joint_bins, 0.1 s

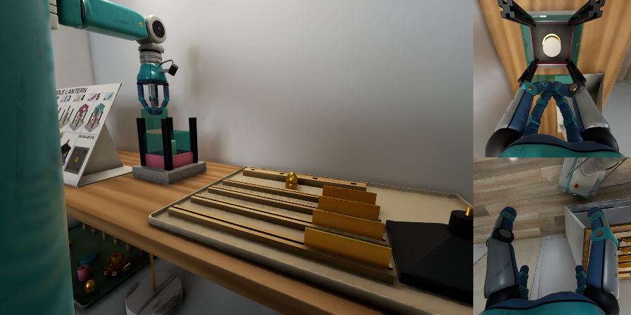R joints 107 78 -68 120 121 -99 10, 354 -246 1051, 0 0 -100, 50 86 0, 126, tips 0 -73 123, 72 0 123, 0 72 123, -72 0 123. L joints 92 105 -91 60 -73 96 -141, 349 723 988, 0 0 -100, -43 -90 0, 2, tips 0 8 123, 8 0 123, 0 -8 123, -8 0 123. Torso joints 342. Base. Head 51 12. Camera 136 73 985, 61 76 -21, 78 -63 0

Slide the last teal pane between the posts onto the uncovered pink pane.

128 128 128 128 128 128 128 255 128 128 128 128 128 128 128 128 128 128 128 128 122 129 125 132 132 119 129 0 128 128 128 128 128 128 128 128 128 128 128 128 128 128 128 128 128 128
